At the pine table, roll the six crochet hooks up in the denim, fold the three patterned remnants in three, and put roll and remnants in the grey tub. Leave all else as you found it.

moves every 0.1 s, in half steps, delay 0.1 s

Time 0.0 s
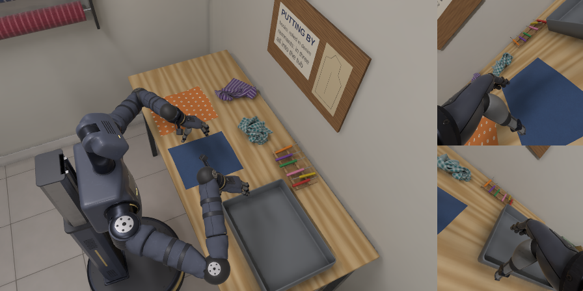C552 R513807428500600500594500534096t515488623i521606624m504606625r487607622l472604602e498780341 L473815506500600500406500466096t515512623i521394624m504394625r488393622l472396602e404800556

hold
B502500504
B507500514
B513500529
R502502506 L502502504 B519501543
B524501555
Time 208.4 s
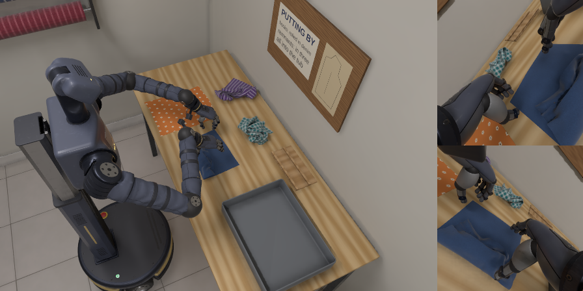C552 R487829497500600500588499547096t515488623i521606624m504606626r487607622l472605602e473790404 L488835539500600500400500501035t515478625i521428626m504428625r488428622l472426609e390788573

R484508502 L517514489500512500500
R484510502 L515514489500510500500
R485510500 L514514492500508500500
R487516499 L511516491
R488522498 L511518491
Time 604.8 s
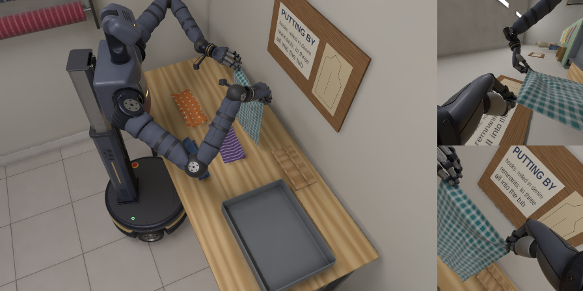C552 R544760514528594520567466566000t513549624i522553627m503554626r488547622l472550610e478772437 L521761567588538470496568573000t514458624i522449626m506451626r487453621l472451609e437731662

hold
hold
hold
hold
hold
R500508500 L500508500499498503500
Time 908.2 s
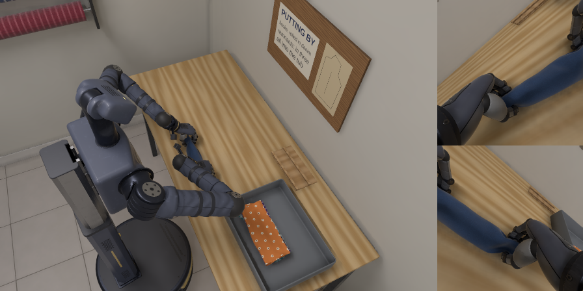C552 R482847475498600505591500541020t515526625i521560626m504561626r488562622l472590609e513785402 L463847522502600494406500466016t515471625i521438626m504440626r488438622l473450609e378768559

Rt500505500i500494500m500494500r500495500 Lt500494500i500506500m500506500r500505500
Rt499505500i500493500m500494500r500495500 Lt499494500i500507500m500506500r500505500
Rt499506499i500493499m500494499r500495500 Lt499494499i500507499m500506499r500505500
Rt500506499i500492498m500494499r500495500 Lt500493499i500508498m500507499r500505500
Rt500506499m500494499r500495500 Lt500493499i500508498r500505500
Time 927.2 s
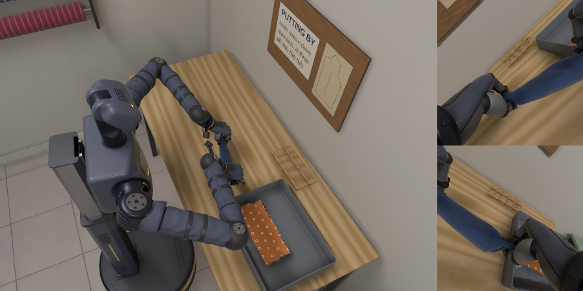C552 R515818451499600505597500524001t514534625i521550626m501550626r488547622l472588610e513766364 L506818499501600494401500483000t516463625i521448626m506450626r488453622l473452609e430757561

B500500494
B500500494
B501500495
B501500495
B500500496
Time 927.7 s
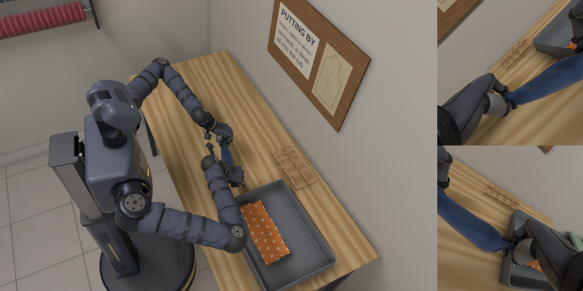C552 R516818449499600505597500522001t514534625i521550626m501550626r488547622l472588610e512766362 L507818496501600494401500485000t516463625i521448626m506450626r488453622l473452609e434757560

B500500496
hold
B501500498
hold
hold
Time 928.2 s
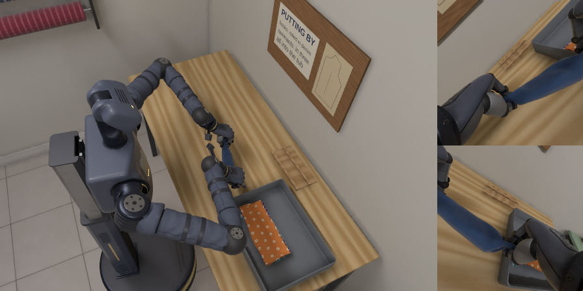C552 R517818448499600505598500521001t514534625i521550626m501550626r488547622l472588610e511766360 L509818495501600494401500486000t516463625i521448626m506450626r488453622l473452609e436757560

hold
B500500499
B500500498
B500500497
B500500496
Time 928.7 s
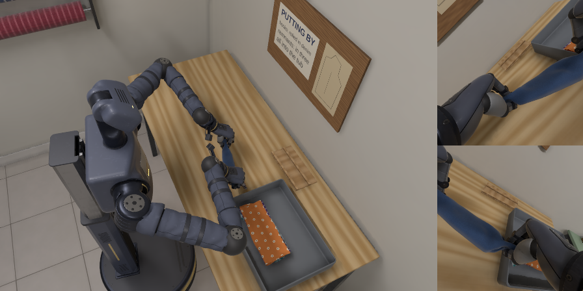C552 R517818447499600505598500521001t514534625i521550626m501550626r488547622l472588610e511766360 L509818495501600494401500487000t516463625i521448626m506450626r488453622l473452609e436757560

B501500495
B501500494
B501500493
B500500493
B501500493
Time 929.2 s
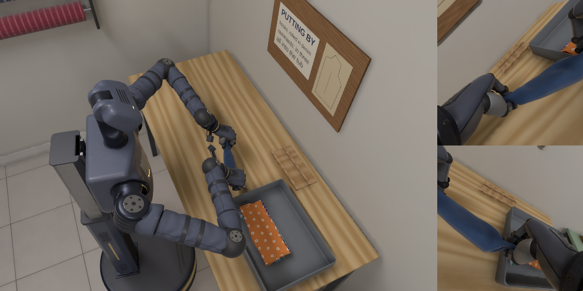C552 R518818445499600505598500519001t514534625i521550626m501550626r488547622l472588610e510766358 L511818493501600494401500489000t516463625i521448626m506450626r488453622l473452609e439757559

B501500492
B501500491
B501500491
B501500492
B501500492
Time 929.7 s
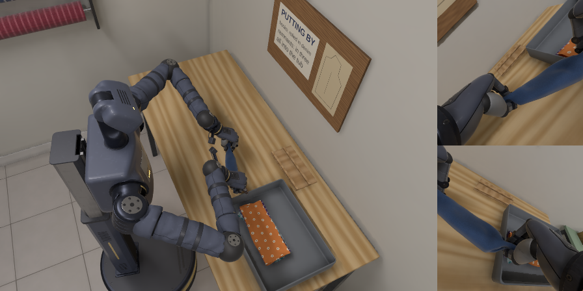C552 R519818441499600505599500516001t514534625i521550626m501550626r488547622l472588610e509766355 L513818489501600494400500492000t516463625i521448626m506450626r488453622l473452609e444757558

B501500491
B501500491
B501500491
B501500492
B501500492
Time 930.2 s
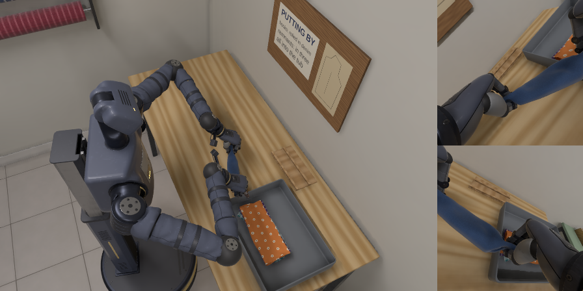C552 R520818438499600505599500512001t514534625i521550626m501550626r488547622l472588610e507766352 L516818486500600494400500495000t516463625i521448626m506450626r488453622l473452609e449757557

B501500493
B501500494
B500500494
B500500494
B501500495
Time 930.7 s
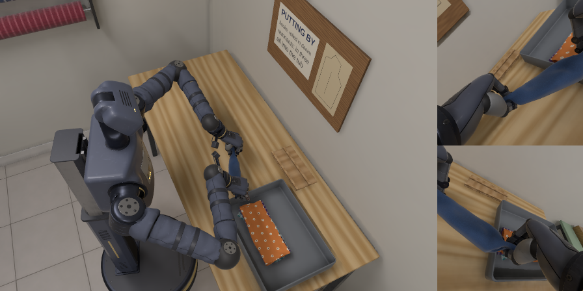C552 R520818435500600505600500510001t514534625i521550626m501550626r488547622l472588610e505766349 L518818483500600494400500498000t516463625i521448626m506450626r488453622l473452609e452757556

B501500497
B500500498
B500500498
hold
hold
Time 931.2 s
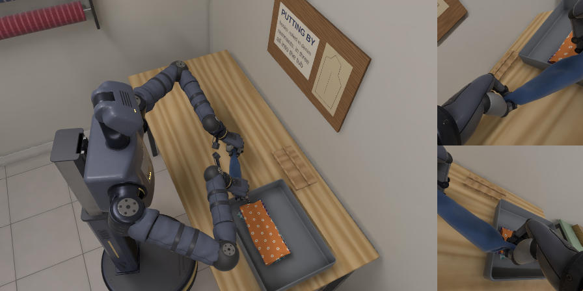C552 R521818433500600505600500509001t514534625i521550625m501550626r488547622l472588610e504766348 L518818482500600494400500499000t516463625i521448626m506450626r488453622l473452609e454757555

hold
hold
R510500494500498500500 L508500492500498500500
R524498484500496500500 L516498482500496500500
R536498472500494500500 L527498471500494500500
R546500465500494500500 L535500466500494500500
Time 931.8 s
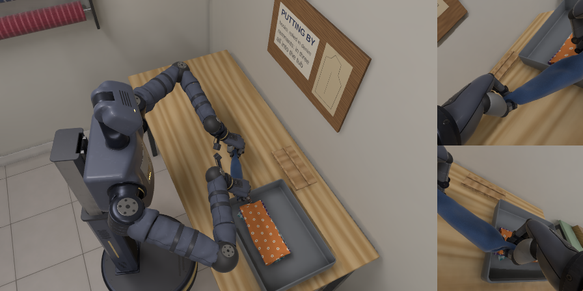C552 R524818431500600505599500511001t514534625i521550625m501550626r488547622l472588610e503765343 L521818479500600494400500497000t516463625i521448626m506450626r488453622l473452609e459758552

R552500463500492500500 L537500463500492500500
R552498463500492500500 L537500463500492500500
R550498464502492499500 L537500463500492500500
R548498465502492499500e487486469 L537500463500492500500
R550500464500492500500e489484474 L536498461499492498500
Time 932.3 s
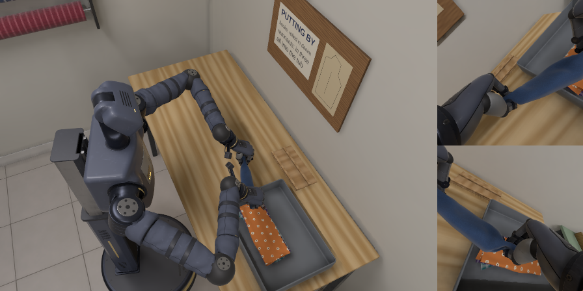C552 R536818423499600505598500518001t514534625i521550626m501550626r488547622l472588610e500763335 L530818471500600494400500490000t516463625i521448626m506450626r488453622l473452609e469761544

R550500464500492500500e490484476 L536498461501492497500
R550500464500492500500 L534500462502492499500
R550498464500494500500 L536500461500492500500e536498457
R549498462502494499500 L536498461500492500500
R547498463502492499500 L536498461500492500500
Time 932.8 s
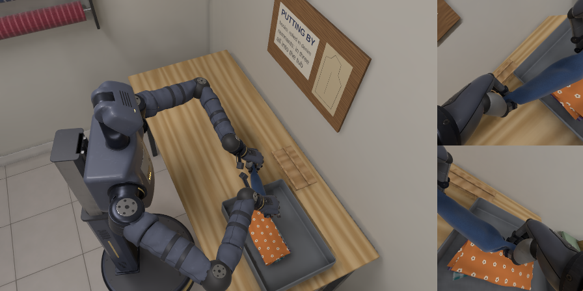C552 R550818413498600505597500525001t514534625i521550626m501550626r488547622l472588610e497759329 L540818460501600494402500483000t516463625i521448626m506450626r488453622l473452609e480762532

R549500462500492500500 L536498461499492498500
R552500463499492498500 L537500459499492498500
R555500460499492498500 L540500455500492500500
R558500456500492500500 L541502453500492500500
R559502454500492500500 L542502450499492498500
